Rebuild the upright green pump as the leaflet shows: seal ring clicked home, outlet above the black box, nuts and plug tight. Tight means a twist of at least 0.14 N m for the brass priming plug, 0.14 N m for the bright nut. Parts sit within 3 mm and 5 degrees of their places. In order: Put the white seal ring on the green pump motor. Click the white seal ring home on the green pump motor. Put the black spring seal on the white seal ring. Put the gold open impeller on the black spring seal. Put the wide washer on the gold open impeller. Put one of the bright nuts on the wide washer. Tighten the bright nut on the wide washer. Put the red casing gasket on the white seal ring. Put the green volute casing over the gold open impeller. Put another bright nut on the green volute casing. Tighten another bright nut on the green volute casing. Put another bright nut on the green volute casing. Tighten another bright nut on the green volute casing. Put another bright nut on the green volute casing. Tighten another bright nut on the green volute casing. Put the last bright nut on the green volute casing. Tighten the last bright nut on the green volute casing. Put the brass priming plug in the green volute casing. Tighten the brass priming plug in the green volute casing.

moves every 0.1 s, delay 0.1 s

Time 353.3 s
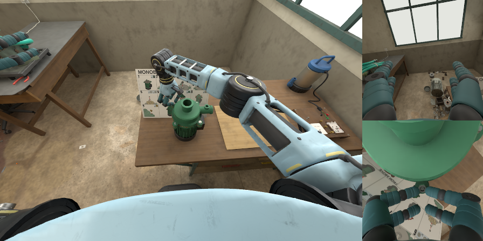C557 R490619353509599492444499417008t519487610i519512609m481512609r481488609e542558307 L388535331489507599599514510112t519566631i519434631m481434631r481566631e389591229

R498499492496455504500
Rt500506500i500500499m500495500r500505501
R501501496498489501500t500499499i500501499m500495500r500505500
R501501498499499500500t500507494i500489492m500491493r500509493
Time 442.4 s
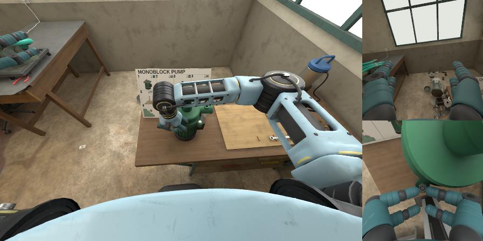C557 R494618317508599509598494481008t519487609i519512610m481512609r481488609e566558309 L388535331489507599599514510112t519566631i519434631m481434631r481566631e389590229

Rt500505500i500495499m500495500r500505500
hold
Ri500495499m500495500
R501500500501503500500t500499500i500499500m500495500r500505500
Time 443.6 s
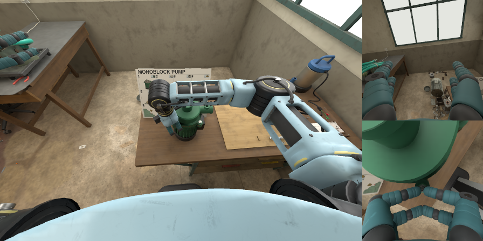C557 R491618320509599509544504410002t519490609i519509609m481505606r481495606e563561309 L388535331489507599599514510112t519566631i519434631m481434631r481566631e389590229

R502500498499491500500t500497500i500504501m500503500r500497500
R504500494497465497500i500503500
R506500492496447495500
R508500491495439494500t500500499m500502500r500498500
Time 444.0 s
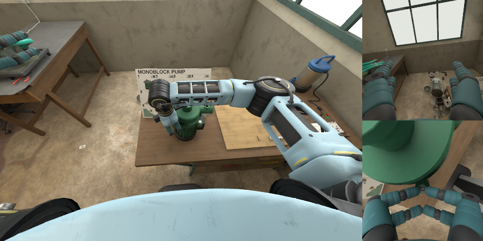C557 R491618319508599509552503414008t519488609i519512609m481508607r481492607e563561309 L388535331489507599599514510112t519566631i519434631m481434631r481566631e389590229

R509500492495436494500m500503501r500497501
R510499494495438495500t500505500i500495500m500497502r500503502
R508499496496455496500m500497502r500503502
R505499497498474498500t500505500i500495500m500496501
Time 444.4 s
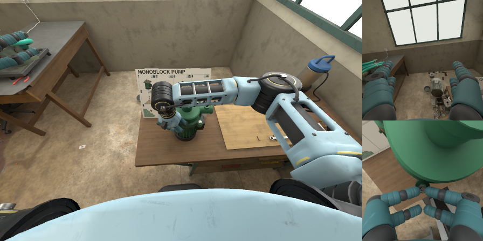C557 R493618317508599509596495471003t519490609i519510609m481507609r481493608e565558309 L388535331489507599599514510112t519566631i519434631m481434631r481566631e389590229

R503500498499489499500t500503498i500495497m500497498r500503498
R502501499500499500500t500509492i500485487m500487489r500512489
R499501500501518502500t500514485i500478476m500481478r500519478
R495501502503539504500t500516483i500477472m500480476r500520476
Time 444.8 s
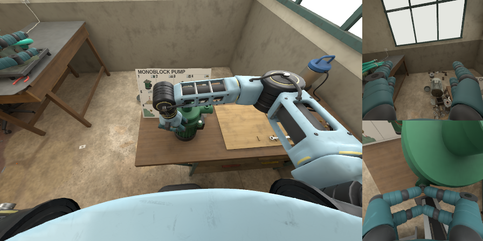C557 R494618317508599509597494476002t519491609i519510610m481505607r481495607e566558309 L388535331489507599599514510112t519566631i519434631m481434631r481566631e389590229

R493501504504555505500t500517483i500476472r500520478
R493500505505562506500i500476473m500481479r500520480
R494500507505565506500
R495500507505562506500t500514488i500480481m500484485r500516486
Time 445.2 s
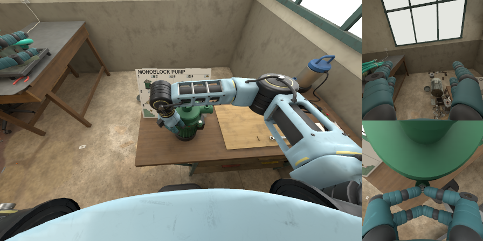C557 R492618318508599509571500430002t519491609i519509609m481504606r481495606e564559309 L388535331489507599599514510112t519566631i519434631m481434631r481566631e389590229

R498500506504546504500t500505496i500492494m500494495r500506495
R500500502503523502500t500499500i500501501m500501500r500499500
R502500498500491500500t500497499i500504500m500503499r500497499
R504500494498465497500m500502499
